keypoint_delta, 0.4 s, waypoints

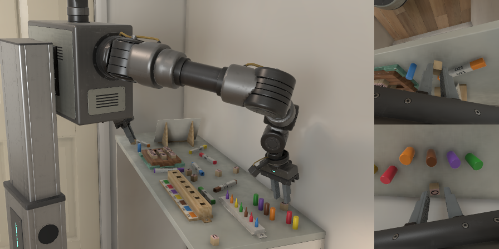R 306 552 1235, 22 96 17, -63 0 78, 29. L -224 559 1819, 43 90 -8, 18 0 98, 15. Base. Camera 597, 1 26 97, 100 -3 0

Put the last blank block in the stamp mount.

R501501499500500501500500501 L501513500498501494501501507 B500500500
